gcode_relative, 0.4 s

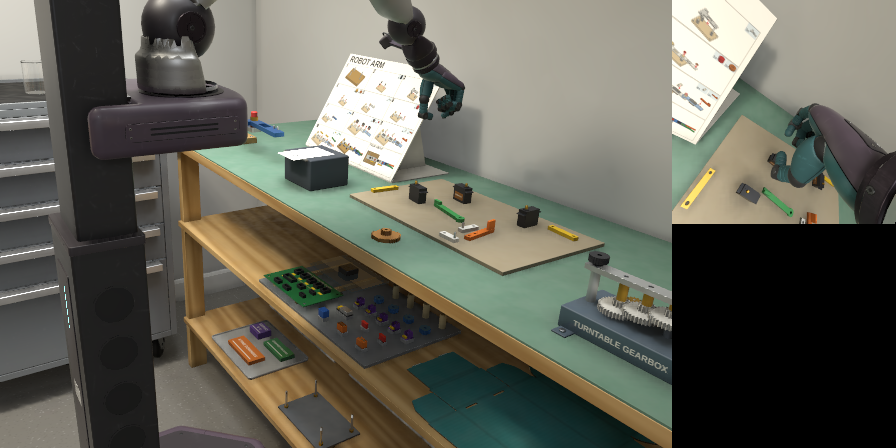R 650 6 1028, 2 -1 -100, 100 -1 2, 15, tips 17 26 107, 17 68 108, 7 43 74, -10 40 66, -21 39 60. Base. Camera -303 -1023 1301, 52 78 -36, 84 -55 4

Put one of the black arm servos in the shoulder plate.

G91 G1 X17.2 Y-51.5 Z-60.2 A0.4 B0.7 C-3.6 S14.8
